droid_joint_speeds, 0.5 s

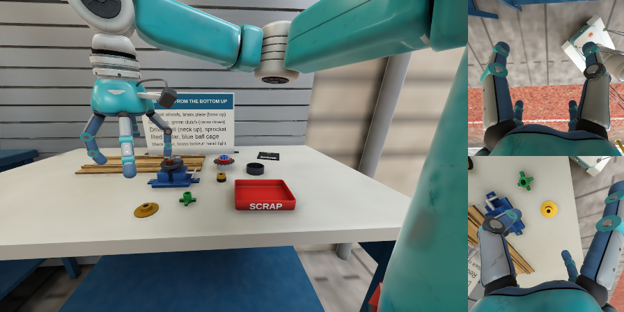R joints 81 44 -64 101 84 -95 1, 470 -137 126, 10 -2 -99, 31 95 2, 91, tips 0 -55 124, 96 0 108, 0 50 123, -96 0 108. L joints 64 51 -42 101 -99 109 -34, 471 249 130, 0 0 -100, 0 -100 0, 126, tips 0 73 123, 73 0 123, 0 -73 123, -73 0 123. Torso joints 430. Base. Head -46 18. Camera 142 -67 216, 66 -68 -32, -72 -70 0

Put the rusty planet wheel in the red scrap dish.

[0.29, 0.14, -0.08, -0.15, 0.06, -0.16, 0.68, 0.55, 0.000, 0.025, 0.000, 0.000, 0.000, 0.000, 0.000, -0.035, 0.000, 0.000, 0.000, 0.000, 0.00, 0.00, 0.00, 0.00, 0.00, 0.00, 0.00, 0.00, 0.000, 0.000, 0.000, 0.000, 0.000, 0.000, 0.000, 0.000, 0.000, 0.000, 0.000, 0.000, 0.000, 0.000, 0.000, 0.000, 0.00, 0.00]
